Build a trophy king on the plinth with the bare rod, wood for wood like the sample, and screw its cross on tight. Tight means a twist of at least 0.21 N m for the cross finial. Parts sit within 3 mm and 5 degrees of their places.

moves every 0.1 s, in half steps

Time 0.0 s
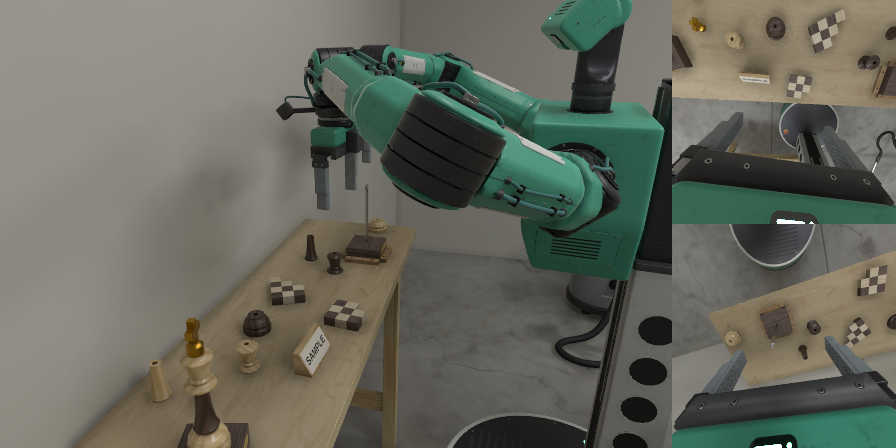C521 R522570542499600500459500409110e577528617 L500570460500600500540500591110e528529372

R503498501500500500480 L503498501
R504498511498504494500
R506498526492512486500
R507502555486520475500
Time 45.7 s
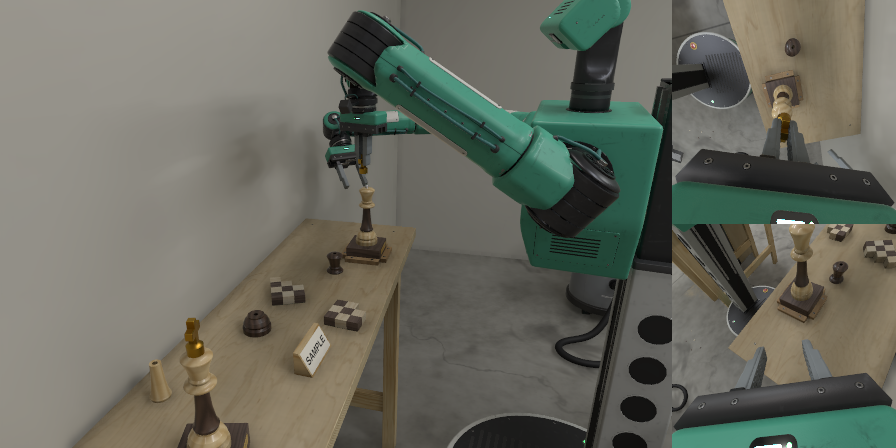C521 R512605600529571435409500460050e590564637 L515577551500600501423499563010e514507459

L501498497500500500500
hold
L501500497
L506508500
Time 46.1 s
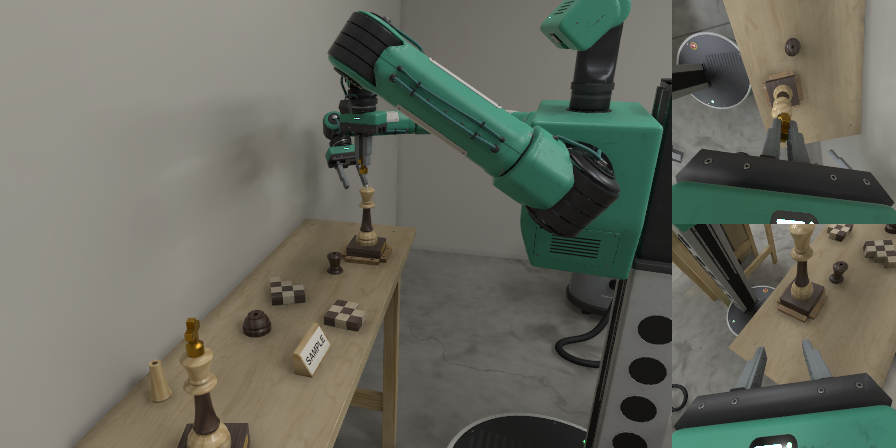C521 R512605600528571435409500460050e590564637 L515577552500600500423500563010e514508459

L510518504
L511524506501500502500
L510526504
L507522501
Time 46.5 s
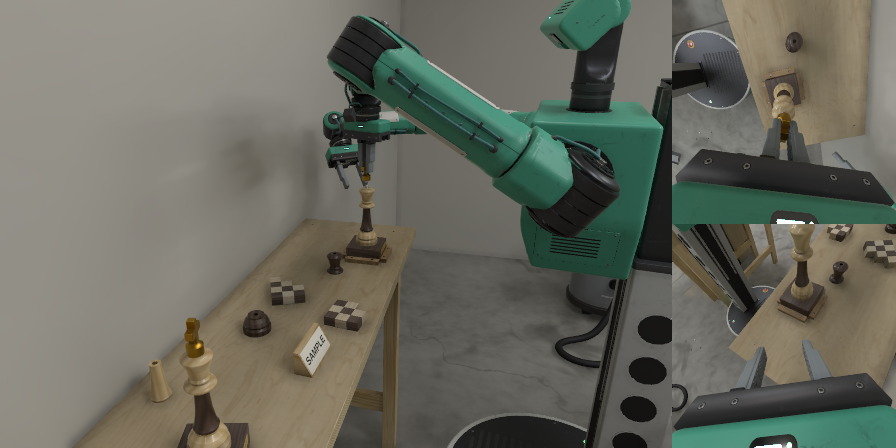C521 R512605600528571435409500460050e590564637 L517583553499600501423499563010e513509461

L504516499
L501510497
L501508497
L501508497
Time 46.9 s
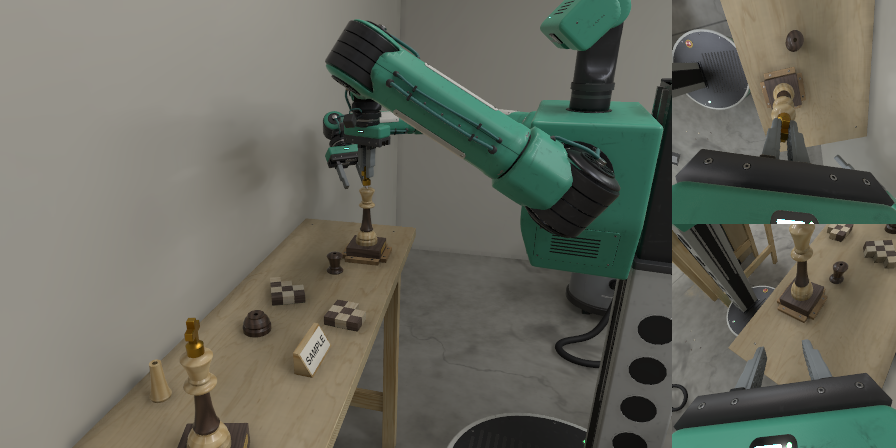C521 R512605600528571435409500460050e590564637 L517585554499600501423499563010e513510462

L503508497e500502506
hold
L501500497
hold
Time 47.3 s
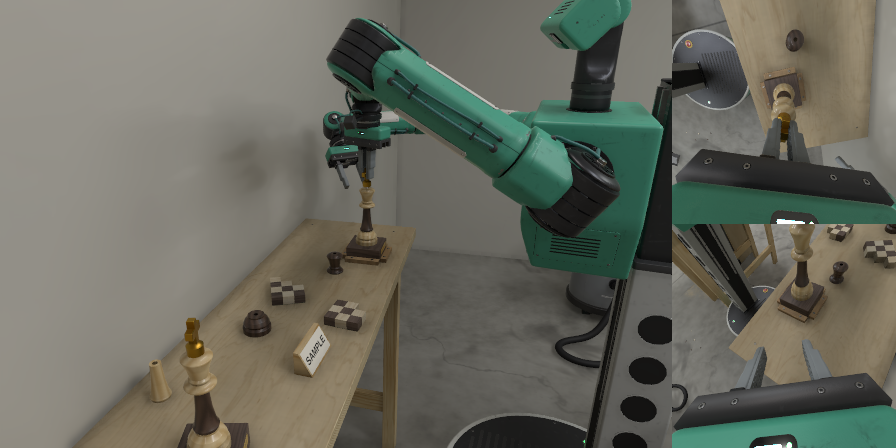C521 R512605600528571435409500460050e590564637 L517586554499600500423499563010e513510463

hold
L501500497500530500500
L501500497500562500500
L502500499500588500500e480532499
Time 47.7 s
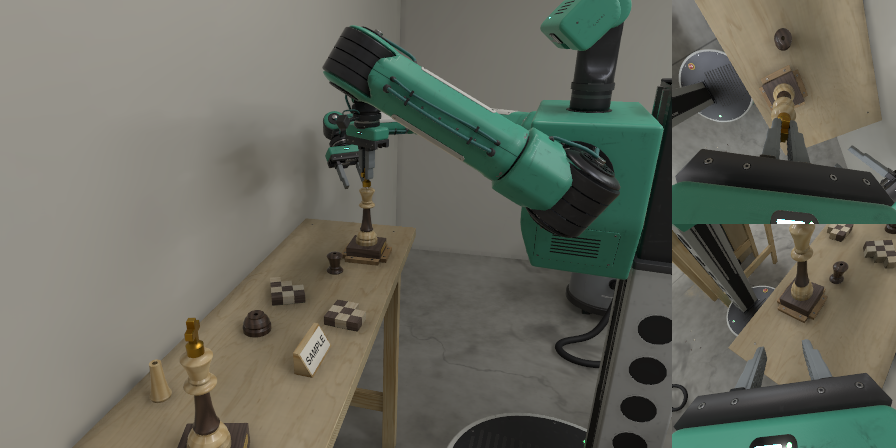C521 R512605600528571435409500460050e590564637 L517586554499600500438499578010e511513462

L502500499500604500500
L502500499500612500500e478538500
L501500497500614500500
L501500497500614500500e483536500
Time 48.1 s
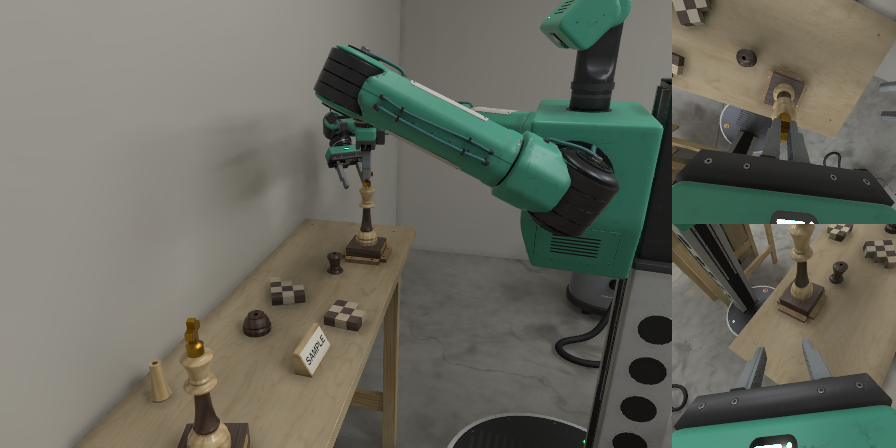C521 R512605600528571435409500460050e590564637 L517586554499600501522500597010e507519462

L501500497500614500500
L502500499500614500500
L502500499500612500500e486532503
L501500497500612500500
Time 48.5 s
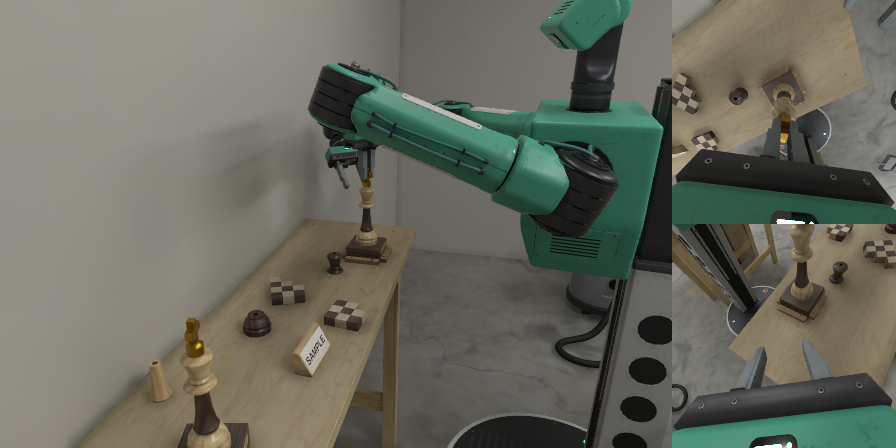C521 R512605600528571435409500460050e590564637 L517586554499600501587500549010e504526462

L501500497500614500500
L501500497500614500500e491530506
L502500499499612503500
L502500499499612503500
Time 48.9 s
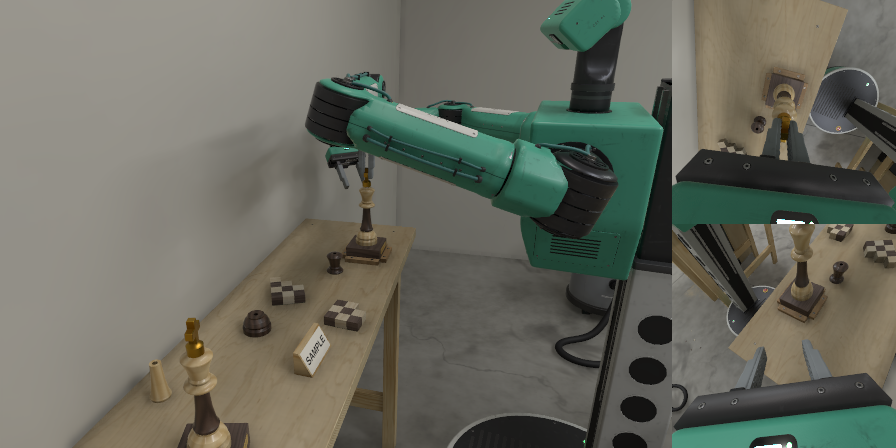C521 R512605600528571435409500460050e590564637 L517586554499600501595501469010e502532462

L502500499498612501500e493524503
L501500497500612500500
L501500497501612502500
L501500497501614502500e495522504
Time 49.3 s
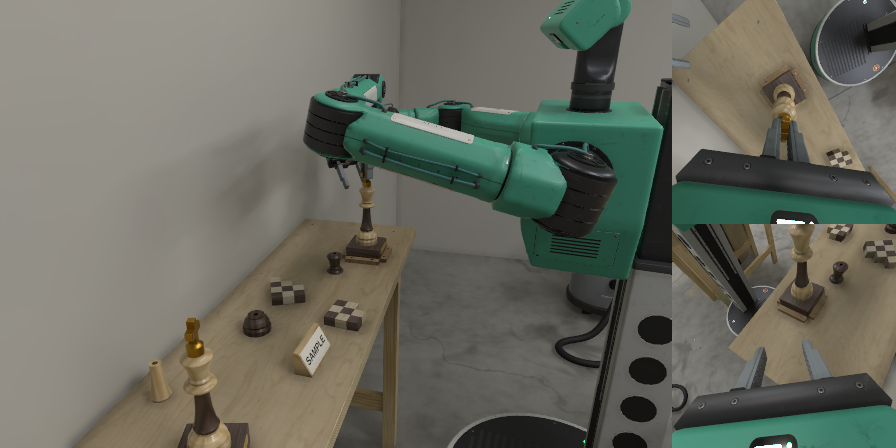C521 R512605600528571435409500460050e590564637 L517586554500600501550501414010e501537462

L502500499501614502500
L504500499501612502500
L502500499501612502500e496522506
L501500497501614502500
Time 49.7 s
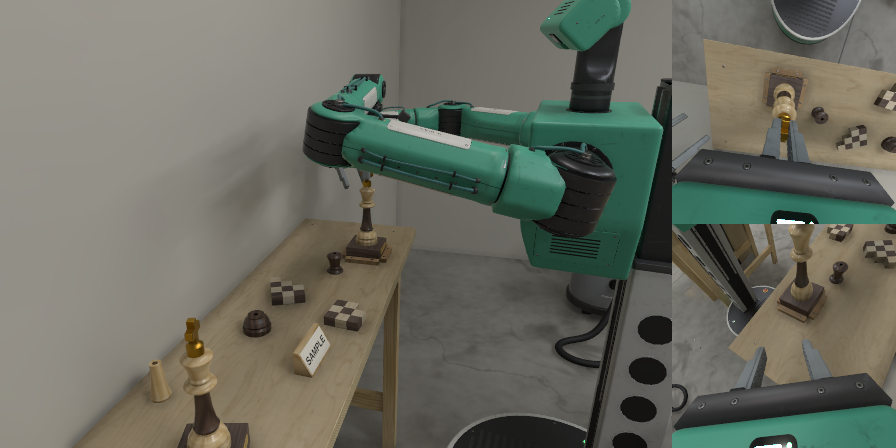C521 R512605600528571435409500460050e590564637 L517586554500600500460500408010e500541463

L501500497501612502500e497516503
L503500497501612502500
L504500499500610500500e498518505
L502500499500598500500
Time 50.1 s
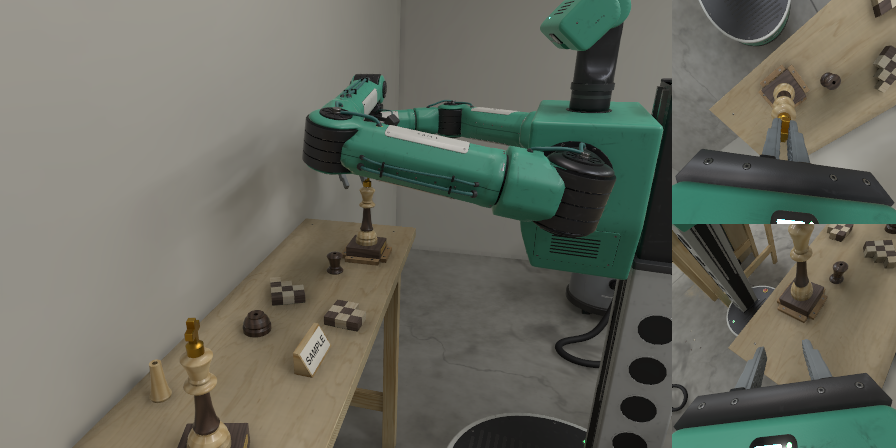C521 R512605600528571435409500460050e590564637 L518586554499600500406499465010e499544464

L501500497500578500500
L501500497502544499500
L501500497502516499500
hold
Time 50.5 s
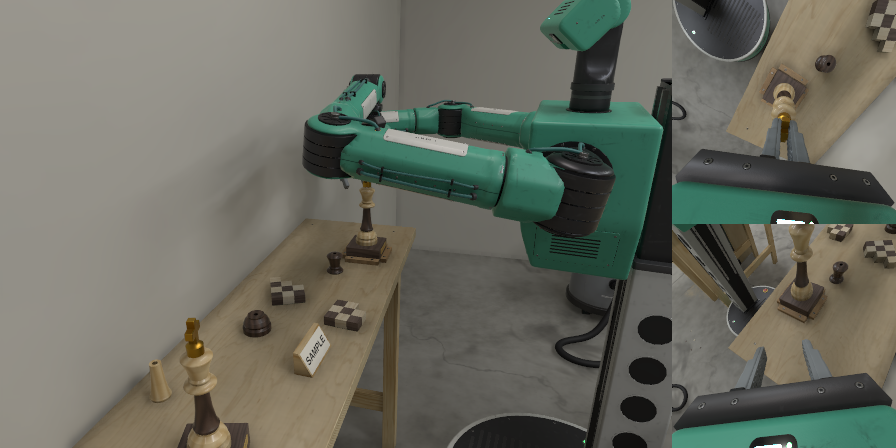C521 R512605600528571435409500460050e590564637 L517587554499600501400500493010e499546464

hold
L504500499500500500537
hold
hold
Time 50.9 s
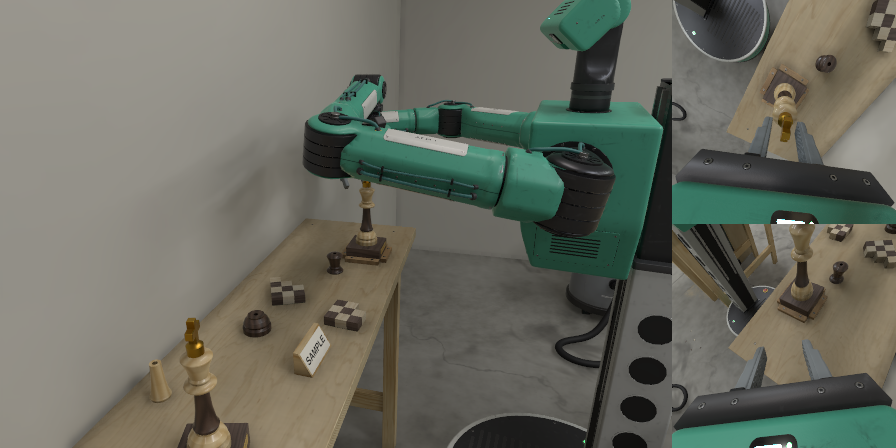C521 R512605600528571435409500460050e590564637 L518587554499600500400499493043e499546464

hold
L499498496501494502500e501492497
L499498498501468502500
L501496497502438499500
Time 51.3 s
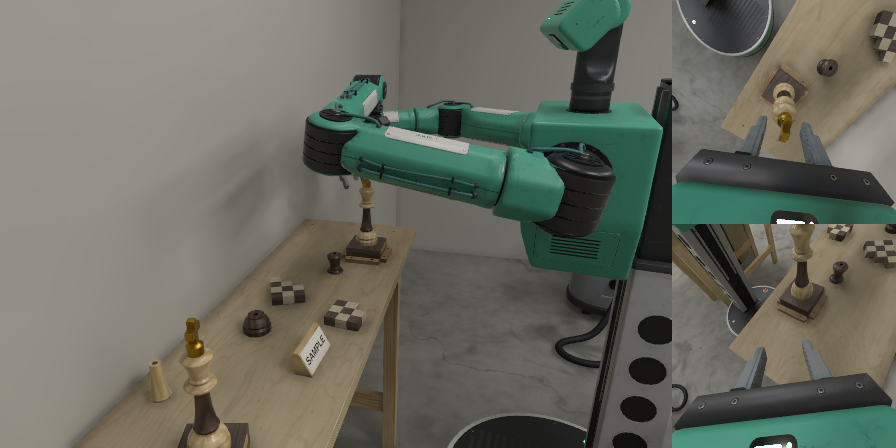C521 R512605600528571435409500460050e590564637 L518587554499600500403499477047e499545464

L501496497502410499500
L499496496502392499500e502486499
L501498497500386500500
L501498497500384500500e504480500
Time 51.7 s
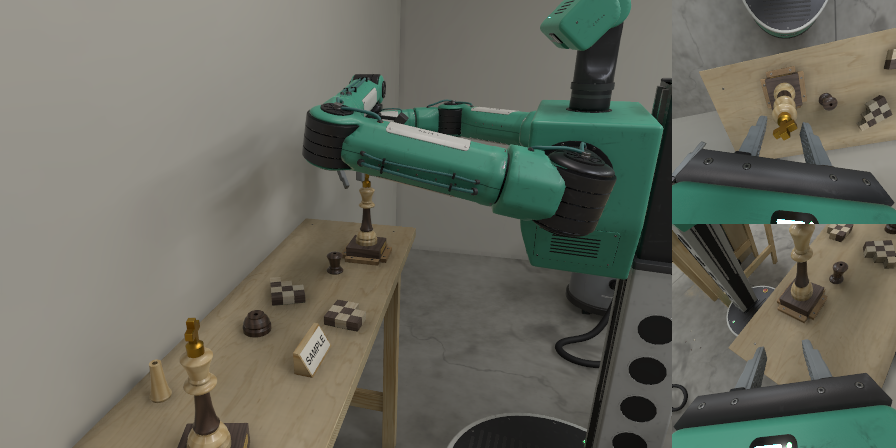C521 R512605600528571435409500460050e590564637 L518587554499600500447500415047e499542463

L501498497502384499500
L501496497502384499500
L503498497500384500500e504484500
L501498497500382500500
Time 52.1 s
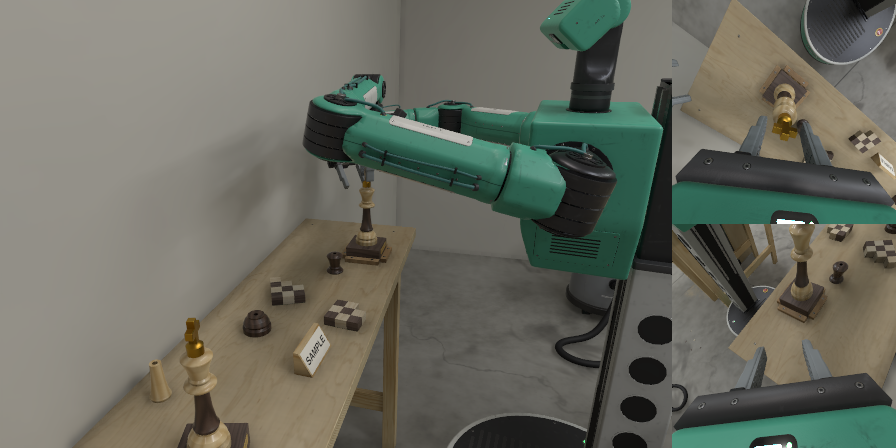C521 R512605600528571435409500460050e590564637 L517586554499600501530501405047e500539463

L501498497500382500500e506478500
L500500496502384499500
L501498497502384499500e506478500
L501498497500384500500
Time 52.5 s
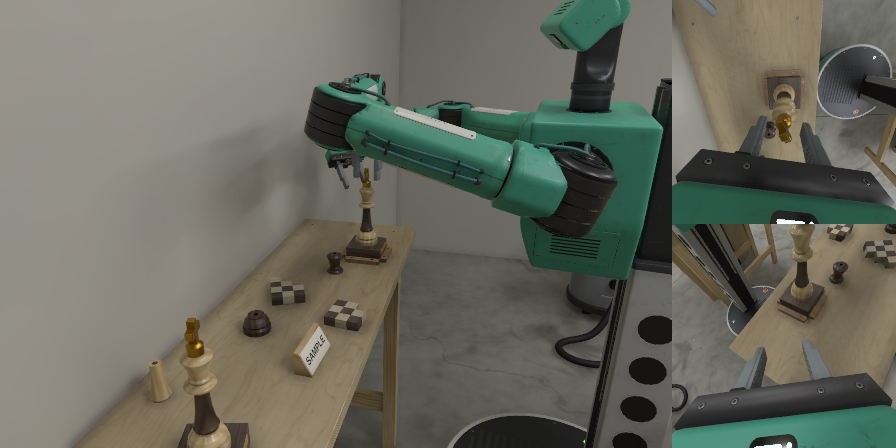C521 R512605600528571435409500460050e590564637 L517587554499600501592501461047e502534462

L501498497500384500500
L501498497502382499500e508478499
L500498496502382499500
L500496496500384500500e512472502
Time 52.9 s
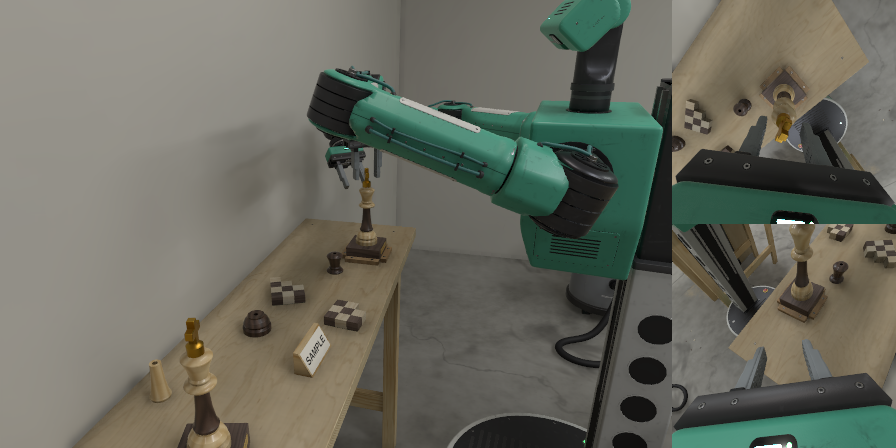C521 R512605600528571435409500460050e590564637 L517587554499600501594500535047e503528462

L503498497500384500500
L501498497502384499500e512474502
L501500497502384499500
L501498497502384499500e514470503
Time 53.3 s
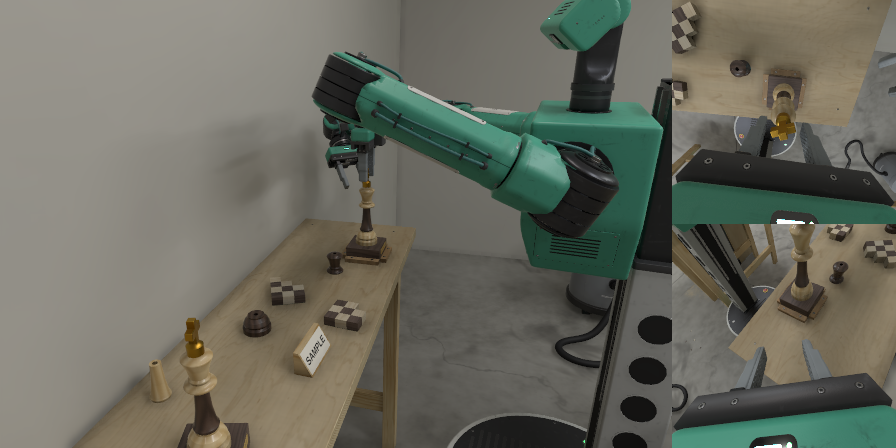C521 R512605600528571435409500460050e590564637 L517587554499600501535500594047e506522462

L501498497502384499500
L503498497500384500500
L500498496500382500500e520468507
L501496497503386501500
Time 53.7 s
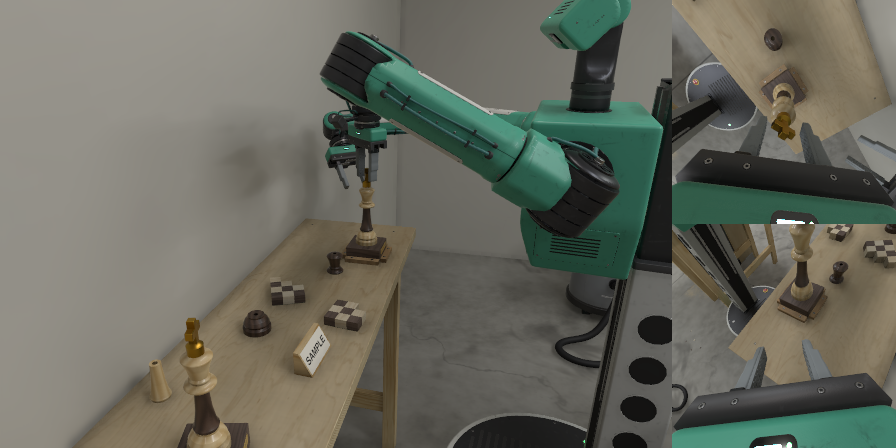C521 R512605600529571435409500460050e590564637 L517587554499600500443499582047e510515463

L501496497503400501500
L500498496500420500500e516478509
L499498498500454500500
L501500497500484500500
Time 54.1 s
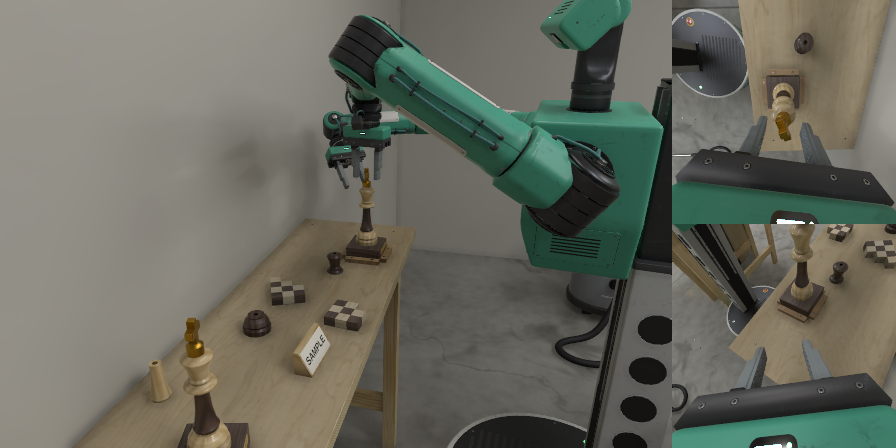C521 R512605600528571435409500460050e590564637 L517586554499600500411499546047e514509463

hold
hold
hold
hold
L502498495
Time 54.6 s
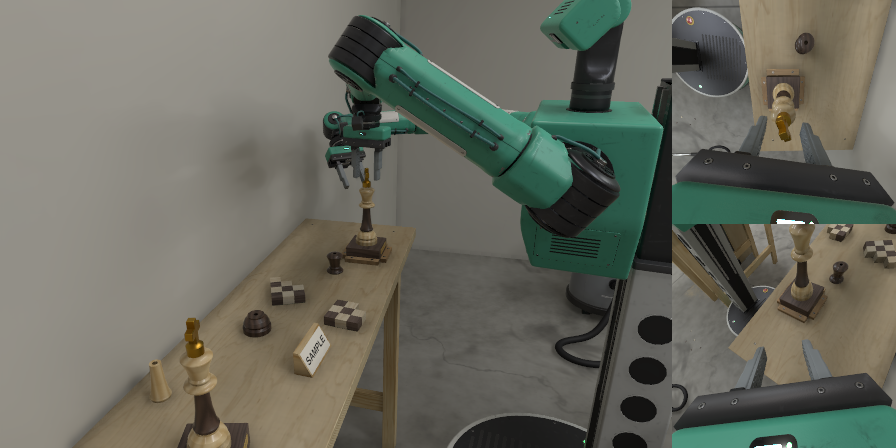C521 R512605600528571435409500460050e590564637 L517587554499600500411499546047e514509463

L501500493
hold
L500498496
hold
hold
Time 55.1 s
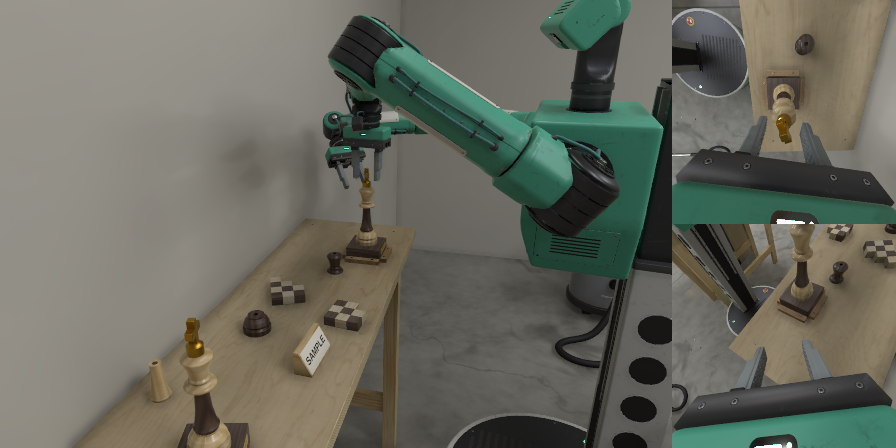C521 R512605600528571435409500460050e590564637 L517587553499600500411499546047e514509463

L501498497500500500460
L501498497500500500460
L501498497500500500465
hold
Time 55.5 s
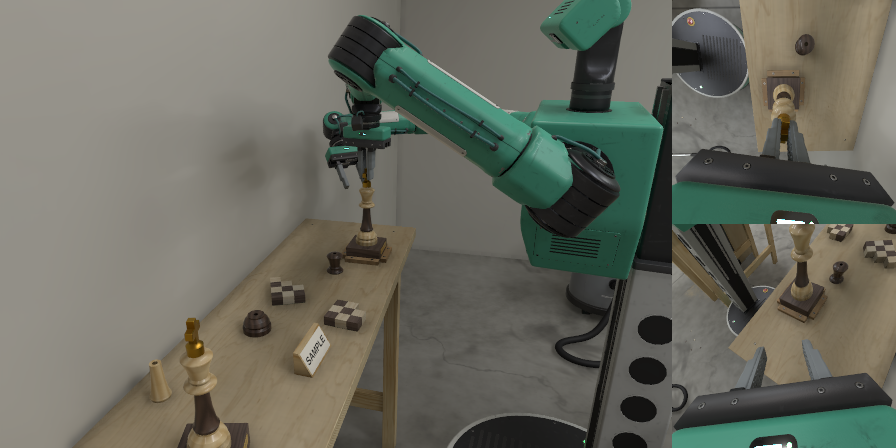C521 R512605600528571435409500460050e590564637 L517587553499600500411499546010e514509463

L501500497502506499500
L501500497500534500500
L501500497500566500500
L501500497500592500500e480532497
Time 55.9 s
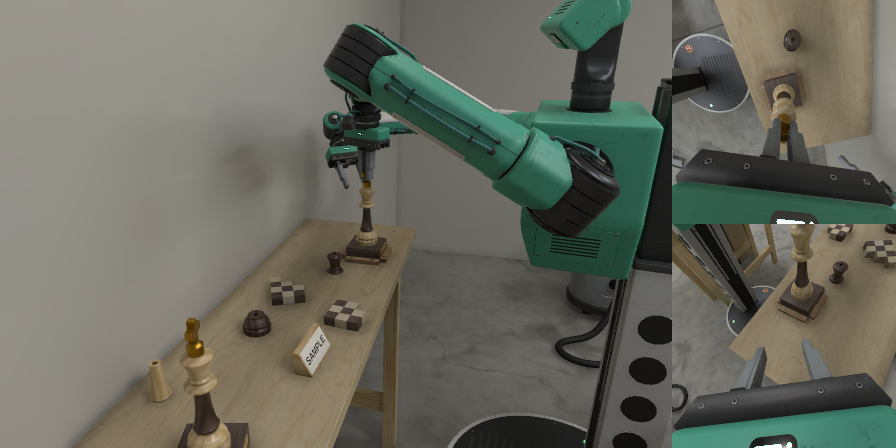C521 R512605600528571435409500460050e590564637 L517587554499600500425499567010e512512462

L501500497500608500500
L502500499500616500500e478540500
L502500499500616500500
L502500499500616500500e482538503
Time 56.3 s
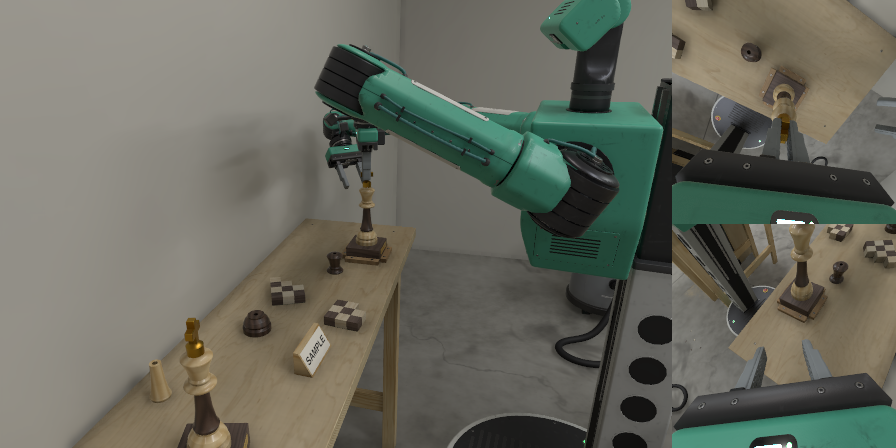C521 R512605600528571435409500460050e590564637 L517587554499600501509499600010e508519462

L502500499500616500500
L502500499500618500500e484534504
L502500499500618500500
L503500497500616500500
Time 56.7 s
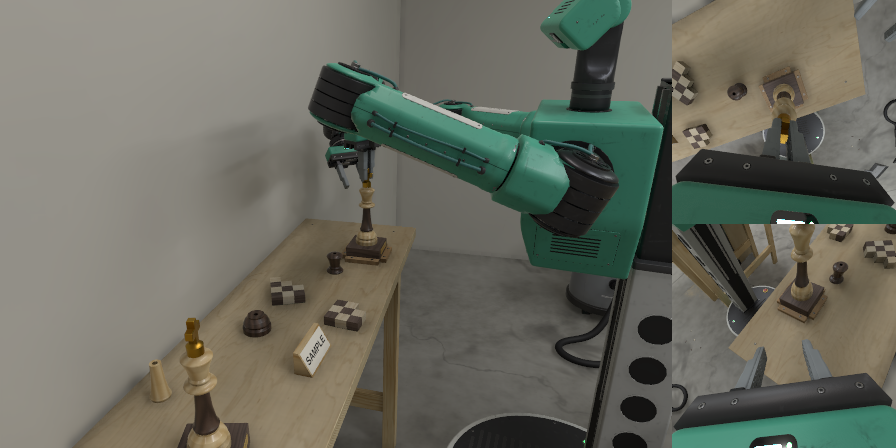C521 R512605600528571435409500460050e590564637 L517587554500600501581500558010e504526462

L503500497500616500500e491528504
L503500497500616500500
L503500497499616503500
L503500497499616503500e491530506
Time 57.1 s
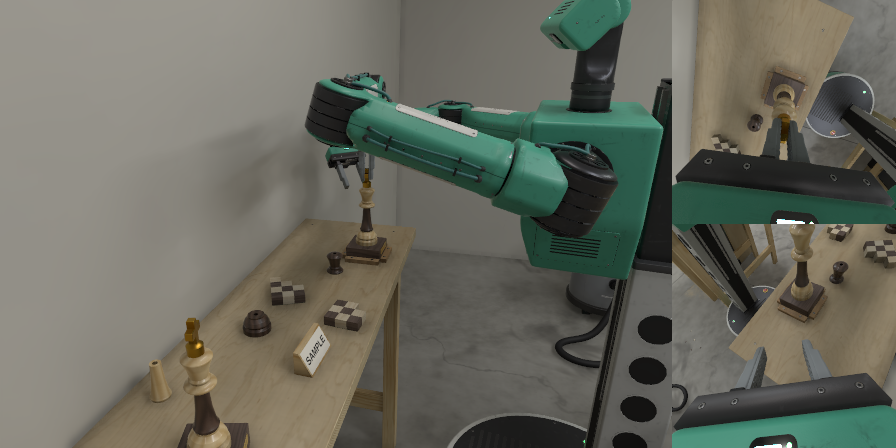C521 R512605600528571435409500460050e591564637 L518587554499600501597501477010e502532462

L503500497498618501500
L503500497498618501500e493524505
L503500497500616500500
L503500497501616502500e495522504
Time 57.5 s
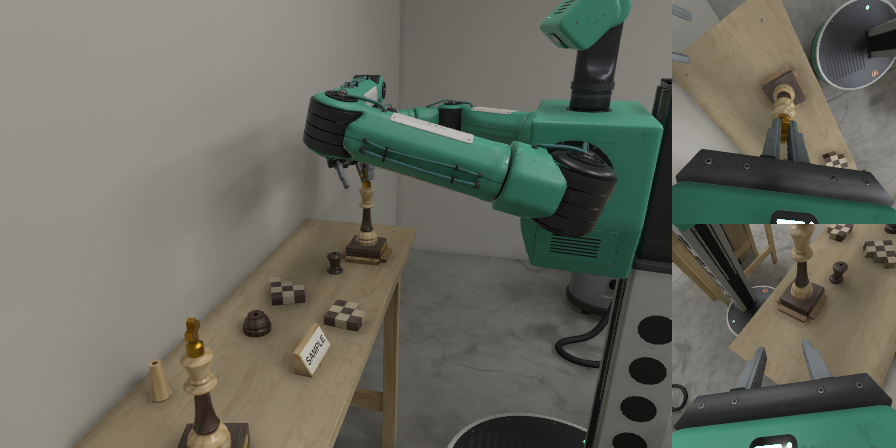C521 R512605600528571435409500460050e590564637 L518587554500600501555501417010e501537462

L501500497501616502500
L501500497501618502500e496522506
L501500497501618502500
L501500497501616502500e497516503
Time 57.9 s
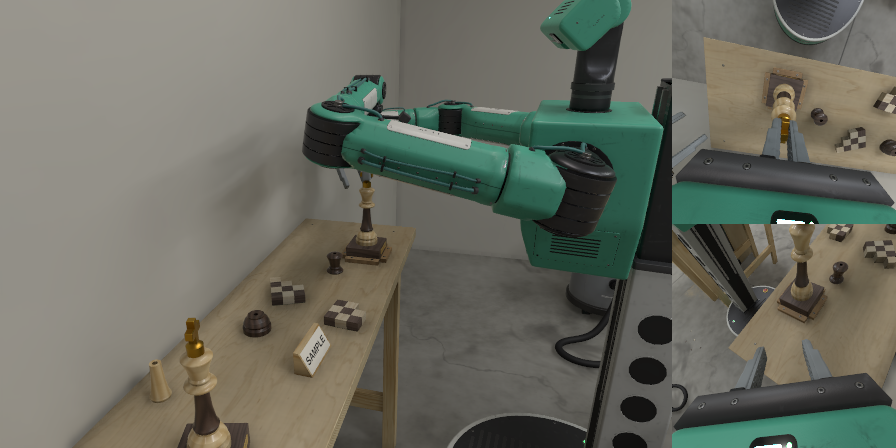C521 R512605600528571435409500460050e590564637 L518587554500600501462500407010e500541463

L501500497501616502500
L501500497501616502500
L501500497500614500500e497518503
L501500497500600500500
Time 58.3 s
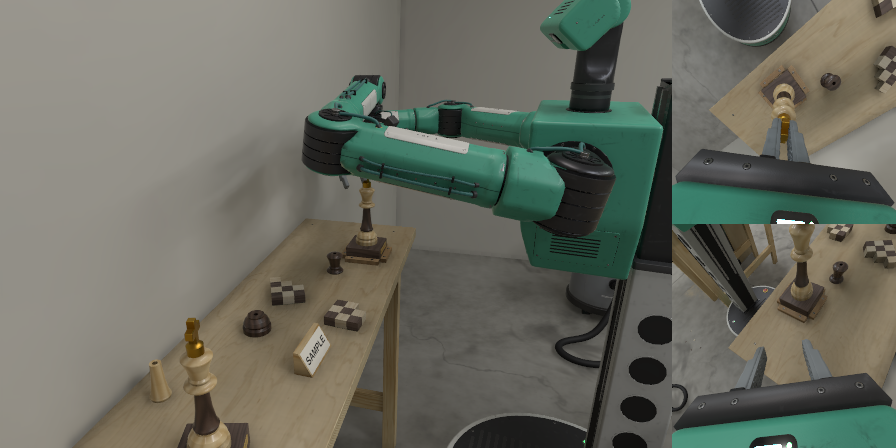C521 R512605600528571435409500460050e590564637 L517587553500600501406500466010e499545463

L501500497501576502500
L501500497501542502500
L501500497500514500500
L501500497500502500500
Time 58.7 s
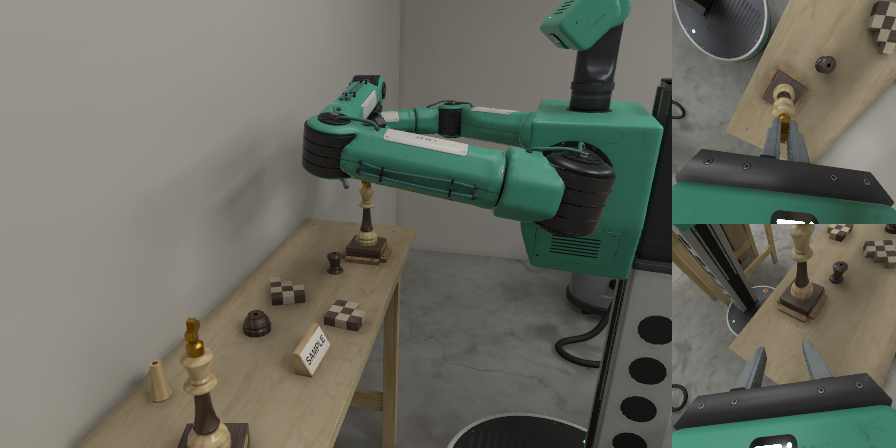C521 R512605600528571435409500460050e590564637 L517587553499600501400500492010e499546463

hold
L502500499500500500537
hold
L501498497
hold
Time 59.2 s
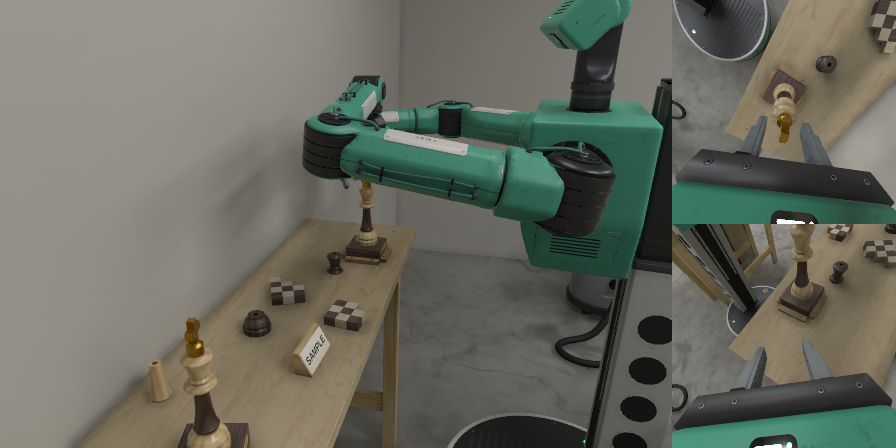C521 R512605600528571435409500460050e590564637 L517587554500600501400500492047e499546463

L500498496501492502500
L501498497501466502500
L502498499500436500500e503490501
L502498499502408499500
